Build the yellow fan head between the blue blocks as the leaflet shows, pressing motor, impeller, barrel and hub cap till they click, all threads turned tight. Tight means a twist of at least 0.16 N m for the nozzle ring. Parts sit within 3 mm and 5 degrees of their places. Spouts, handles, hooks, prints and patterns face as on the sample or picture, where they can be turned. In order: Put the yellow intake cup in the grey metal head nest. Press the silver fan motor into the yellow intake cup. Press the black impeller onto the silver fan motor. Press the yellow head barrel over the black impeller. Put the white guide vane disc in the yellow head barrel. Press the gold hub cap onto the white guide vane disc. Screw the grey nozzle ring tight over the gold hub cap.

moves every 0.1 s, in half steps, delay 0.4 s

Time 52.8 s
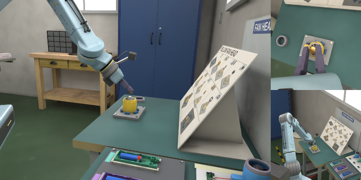C516 R498552429569572512517500401017e414450428

R500520498502500502500
R500518498
R500514500500500500500
R500512500
R502510500
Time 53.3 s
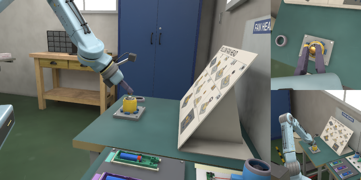C516 R498553429569572512517500401017e414451429

R502508500
R500512500
R500516500498500502500
R500518500
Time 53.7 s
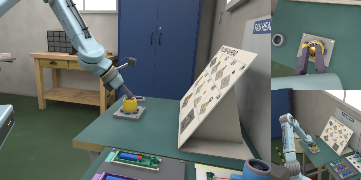C516 R498557429568572512517500401017e416453430

R500520500
R500520500498500504500
R500522500
hold
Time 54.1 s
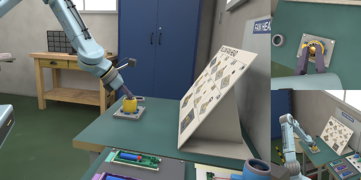C516 R498557429569571512517501401017e416454431

hold
R500514500498500504500
R500508500
R500502500498500502500
R500498500
R500496500
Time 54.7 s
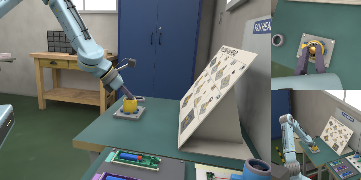C516 R498557429569571512517501401017e416454431

hold
R500498500
hold
hold
